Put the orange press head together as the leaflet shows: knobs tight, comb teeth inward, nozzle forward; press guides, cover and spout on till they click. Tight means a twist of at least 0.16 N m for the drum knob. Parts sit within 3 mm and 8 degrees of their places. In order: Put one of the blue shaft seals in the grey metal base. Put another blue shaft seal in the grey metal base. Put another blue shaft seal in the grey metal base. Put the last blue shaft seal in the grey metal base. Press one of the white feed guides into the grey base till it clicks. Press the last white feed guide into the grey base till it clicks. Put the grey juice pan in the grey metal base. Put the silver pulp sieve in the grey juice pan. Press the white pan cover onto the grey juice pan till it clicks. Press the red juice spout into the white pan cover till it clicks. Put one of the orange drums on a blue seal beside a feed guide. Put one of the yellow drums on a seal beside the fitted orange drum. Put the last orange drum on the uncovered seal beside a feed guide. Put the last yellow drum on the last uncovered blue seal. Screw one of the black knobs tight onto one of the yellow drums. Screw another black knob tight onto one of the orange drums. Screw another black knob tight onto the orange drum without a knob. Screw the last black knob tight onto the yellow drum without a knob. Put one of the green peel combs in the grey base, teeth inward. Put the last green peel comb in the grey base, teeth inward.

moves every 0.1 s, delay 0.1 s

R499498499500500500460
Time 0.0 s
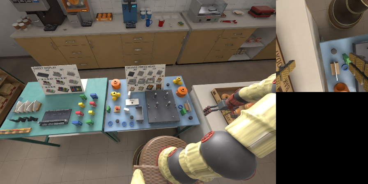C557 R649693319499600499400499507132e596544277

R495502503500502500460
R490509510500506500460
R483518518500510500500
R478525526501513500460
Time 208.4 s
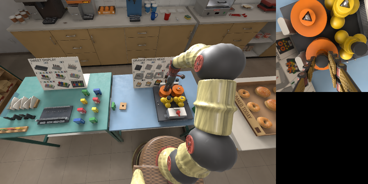C557 R567687379499600500467500406034e558548300

R500499498500559501500
R500499498500560501500
R500499498500560501500
R500499498500559501500
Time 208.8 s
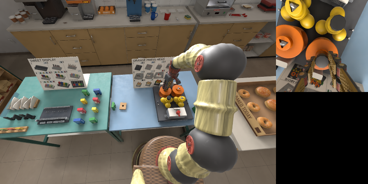C557 R567687378500600501406500465034e558547299

R500499498500559501500
R500499498501559501500
R500499498501559501500
R500499499500559501500
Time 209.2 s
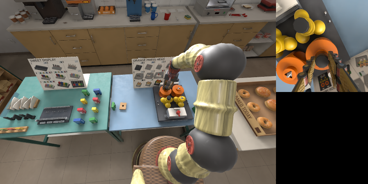C557 R567687378501600501413500549034e558547299

R500499499500559501500
R500499499501559501500
R500498499501559501500
R500498499501560501500
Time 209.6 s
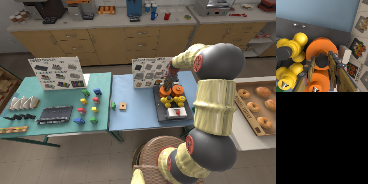C557 R567687378502600500481501598034e558548300

R500498499501560501500
R500498499501559501500
R500498499501559500500
R500498499501559500500
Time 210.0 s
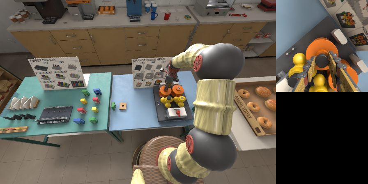C557 R567687378501600499564500577034e558548300

R500498499501555500514
R500498499501535500511
R500498499500513500500
hold
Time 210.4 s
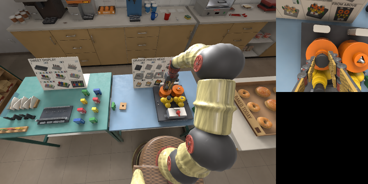C557 R567687378500600499599500515034e558548300

hold
hold
R501499499501496500500
R501499499501476500500
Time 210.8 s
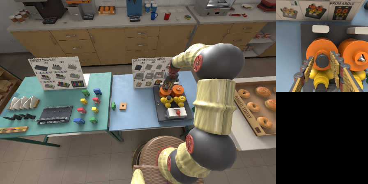C557 R567687378500600499599500513045e558548300

R501498498500454500500
R501498498500443499500
R501498499500441499500
R500499499500441500500
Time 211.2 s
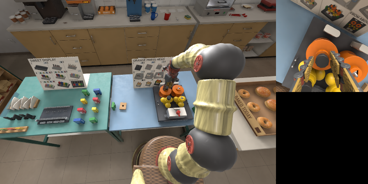C557 R567687378501600500577500564045e558548300

R500499499500441500500
R501499499500442500500
R501498499500442500500
R501498499500441500500
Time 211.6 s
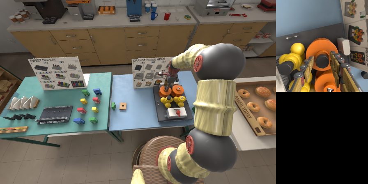C557 R567687378501600500501500600045e558548300

R501498499500441499500
R501498499500441499500
R500498499500441500500
R501498499500441500500
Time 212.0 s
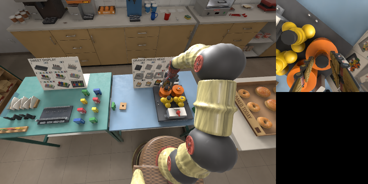C557 R567687378501600501424500565045e558547299

R501499499500442500500
R501499499500442500500
R501499499500441500500
R501498499501441500500
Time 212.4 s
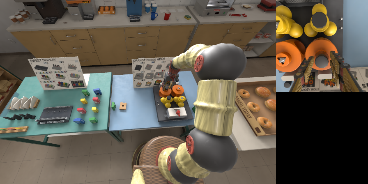C557 R567687378499600500401500485045e558548300

R501498499501441500500
R500498499500441499500
R500499499500441499500
R500499499500441500500
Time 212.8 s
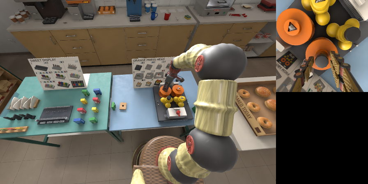C557 R567687378499600500448500414045e558548300

R501499498500445500480
R501498499500465500500
R501498498500485500500
hold
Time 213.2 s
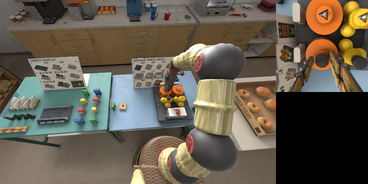C557 R567687378499600499519499402044e558548300

hold
hold
hold
hold
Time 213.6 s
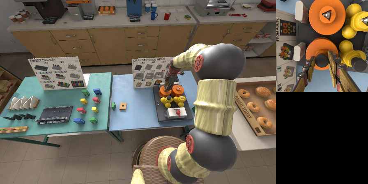C557 R567687378499600499522499403034e559548300

hold
R501499499500524500500
R501499499500549500500
R501499499500559500500
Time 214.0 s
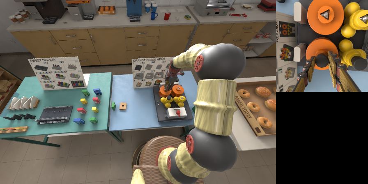C557 R567687378499600499509499400033e559548300

R501499499500559500500
R501499498500559501500
R501499498500559501500
R500499498500559501500
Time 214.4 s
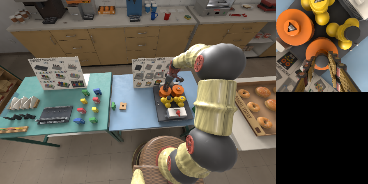C557 R567687378499600500430500429033e558548300

R500499498500559501500
R500498498500559501500
R500498498500559501500
R500498498500559501500
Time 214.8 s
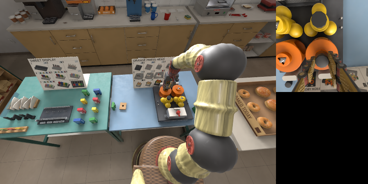C557 R567687378500600501400500508033e558547299

R500498498500559501500
R500498498500559501500
R500498498501559501500
R500498498501559501500
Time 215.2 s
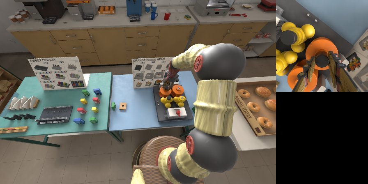C557 R567687378501600500442501581033e558547299

R500498499501560501500
R500498499501560501500
R500498499501559501500
R500498499501559501500
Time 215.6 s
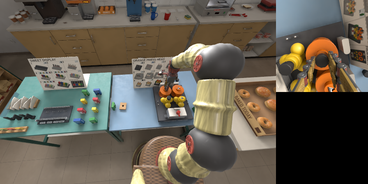C557 R567687378502600499525501597033e558548300

R500498499501559500500
R500498499501559500500
R500498499501555500515
R500498499501535500511
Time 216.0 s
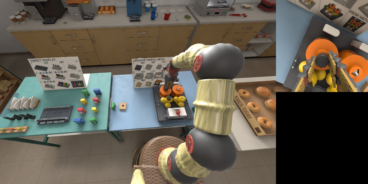C557 R567687378501600499590500543033e558548300

R500498499501513500500
hold
hold
hold
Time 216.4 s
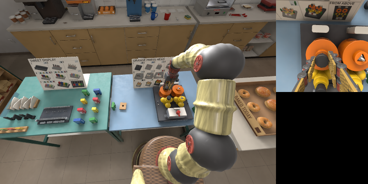C557 R567687378500600499599500513035e558548300

hold
hold
R501499499500496500500
R501498499500476500500
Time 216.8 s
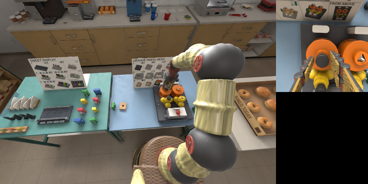C557 R567687378500600499599500513045e558548300

R501498499500454500500
R501498499500443499500
R500499498500442499500
R500499499500441500500
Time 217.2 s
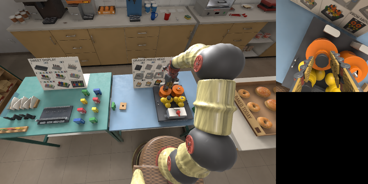C557 R567687378501600499577500564045e558548300

R501498499500441500500
R501498499500441500500
R501498499500441500500
R501498499500441500500
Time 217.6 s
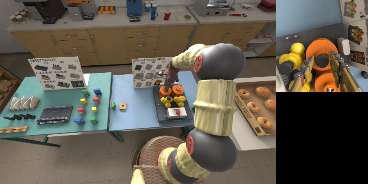C557 R567687378501600500501500600045e558548300

R501498499500442500500
R501499499500442500500
R501499499501441500500
R501498499501441500500
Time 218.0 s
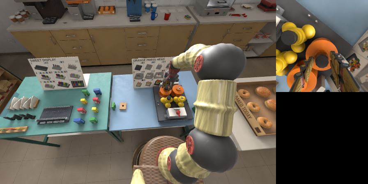C557 R567687378500600500424500565045e558548300

R501498499500441499500
R500498499500441499500
R500499499500441500500
R501499499500441500500
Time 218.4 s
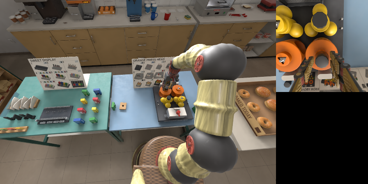C557 R567687378500600501401500484045e558548299

R501498499500441499500
R501498499501442499500
R500498499500442500500
R501499498500441500500
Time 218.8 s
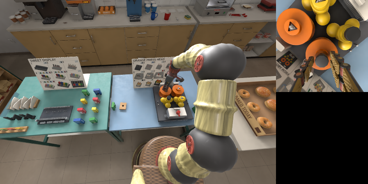C557 R567687378499600500448500414045e558548300

R501499499500445500480
R501499498500464500500
R500498499500485500500
hold
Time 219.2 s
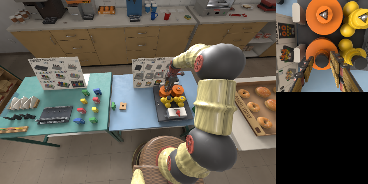C557 R567687378499600499519499402045e558548300

hold
hold
hold
hold
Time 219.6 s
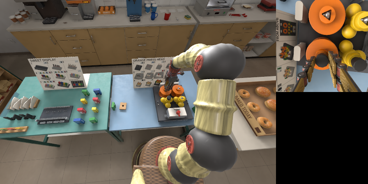C557 R567687378499600499522499402034e558548300

hold
R501499499500524500500
R501499499500548500500
R501499499500558500500
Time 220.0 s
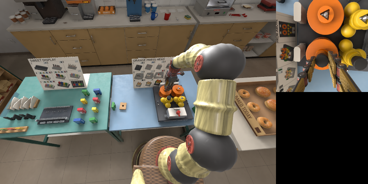C557 R567687378499600499509499400034e558548300

R501499498500559501500
R501499498500559501500
R501499498500559501500
R501499498500559500500
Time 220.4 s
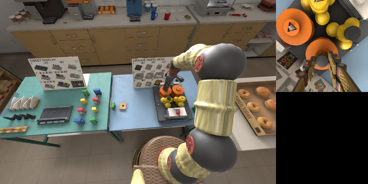C557 R567687378499600500430500428034e558548299

R500499498500559501500
R500499498500559501500
R500499498500560501500
R500499498500560501500
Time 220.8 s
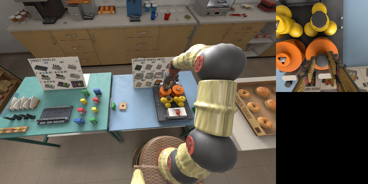C557 R567687379500600501400500507034e558547299

R500499498500559501500
R500499498500559501500
R500499498501559501500
R500499498501559501500
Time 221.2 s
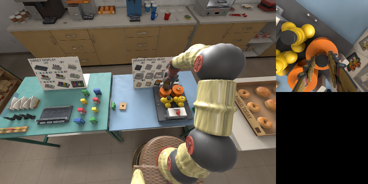C557 R567687378502600500442501581034e558548299

R499498498501559501500
R499498499501559501500
R499498499501560501500
R500498499501561501500
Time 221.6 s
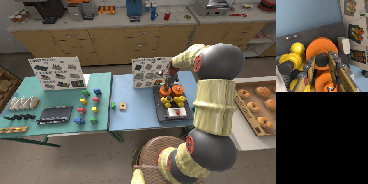C557 R567687378502600499524500597035e558548300

R501499498501561501500
R501499498501561500500
R500499499500557500500
R501499498500537500500
